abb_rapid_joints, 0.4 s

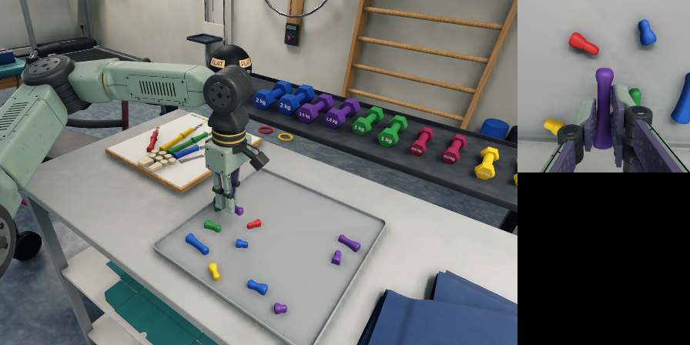R joints -44 102 78 116 74 95 13, 635 -114 65, 0 0 -100, -100 -6 0, 13. Torso joints 566. Base. Camera 212 -480 511, 68 47 -55, 59 -80 5
MoveAbsJ [-44.2,102.2,77.9,115.7,73.9,95.3,12.9], vmax, fine, tool0;
g_MoveTo 13.4;
Set_torso [565.6];
Set_base [0.0,0.0,0.0];

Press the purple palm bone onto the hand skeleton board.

MoveAbsJ [-50.3,103.3,76.8,111.0,72.9,97.2,5.0], vmax, fine, tool0;
g_MoveTo 0.0;
Set_torso [564.7];
Set_base [-0.2,-0.1,0.0];
